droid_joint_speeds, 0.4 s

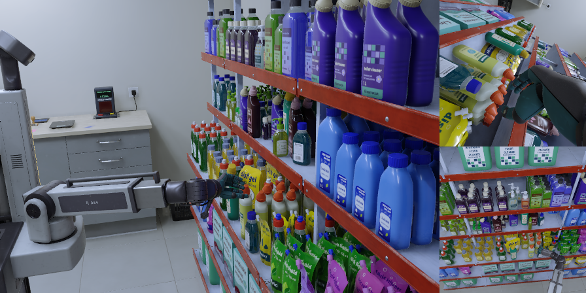R joints 27 97 83 72 -69 -155, 730 -143 235, 95 1 -30, -1 100 1, 40, tips 15 20 122, 21 75 123, 4 75 123, -12 76 119, -27 76 107. Torso joints 513. Base. Camera 328 -1575 832, 21 94 -27, 97 -23 -4

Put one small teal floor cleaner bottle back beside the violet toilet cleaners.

[-0.01, -0.16, 0.003, 0.05, 0.07, -0.15, 0.57, 0.000, 0.000, 0.000, 0.000, 0.000, 0.000, 0.000, 0.000, 0.000, 0.000, 0.000, 0.000, 0.000, 0.000, 0.000, 0.000, 0.000, 0.000, 0.000]
